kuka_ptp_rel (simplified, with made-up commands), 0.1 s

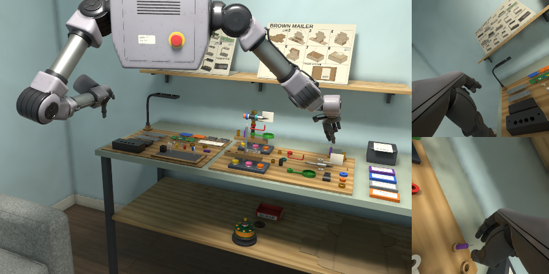R joints 4 46 64 42 -35 -23, 445 -702 882, 0 -34 -94, 100 0 0, 24, tips 15 27 125, 22 66 126, 5 66 125, -11 40 66, -27 38 59. L joints -44 21 136 -17 -27 34, 339 310 1030, 50 0 -86, -86 0 -50, 96, tips 15 12 123, 26 -105 124, 5 -106 125, -16 -106 122, -40 -102 103. Torso joints 651. Base. Camera -1147 -195 1377, 95 5 -30, 6 -100 2

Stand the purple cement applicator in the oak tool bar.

R: PTP_REL {A1 0.80, A2 -0.65, A3 -1.60, A4 0.30, A5 0.67, A6 -1.42}
R: GRIP(24.3)
L: PTP_REL {A1 0.10, A2 -0.44, A3 0.10, A4 0.47, A5 -0.08, A6 -0.80}
